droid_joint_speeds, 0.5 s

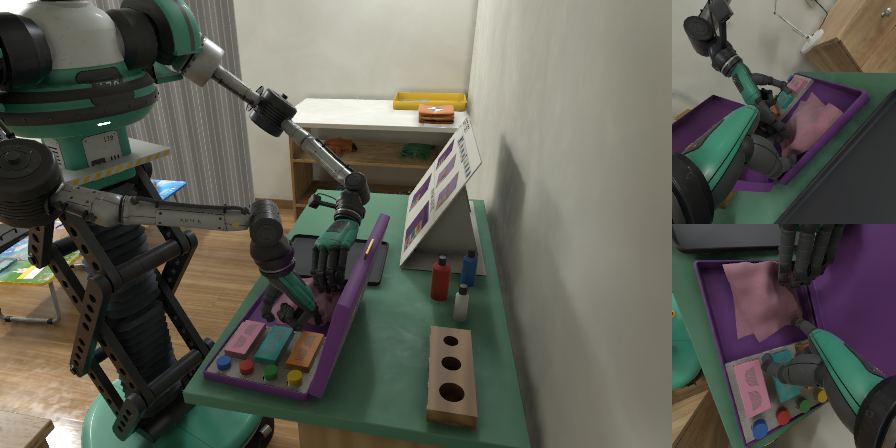R joints 60 13 -77 57 64 -68 -14, 500 -45 837, -26 -39 -89, 48 74 -46, 26, tips 48 49 115, 33 140 101, 5 40 64, -10 38 58, -21 38 54. L joints 40 36 -56 63 117 -54 -102, 503 127 834, 19 -32 -93, -1 94 -33, 26, tips 15 -26 124, 21 -67 126, 4 -67 126, -13 -68 122, -28 -70 109. Torso joints 368. Base. Camera 934 -516 1358, -48 76 -45, 85 53 -2

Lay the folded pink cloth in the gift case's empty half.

[0.00, 0.00, 0.00, 0.00, 0.00, 0.00, 0.00, 0.73, 0.000, 0.000, 0.000, 0.000, 0.000, 0.000, 0.000, 0.000, 0.000, 0.000, 0.000, 0.000, 0.000, 0.000, 0.000, 0.03, 0.08, -0.01, 0.15, -0.04, 0.01, 0.15, 0.71, -0.002, -0.009, 0.000, 0.000, 0.000, 0.000, 0.000, 0.000, 0.000, 0.000, 0.000, 0.000, 0.000, 0.000, 0.000, 0.000, 0.000, 0.000, 0.000]
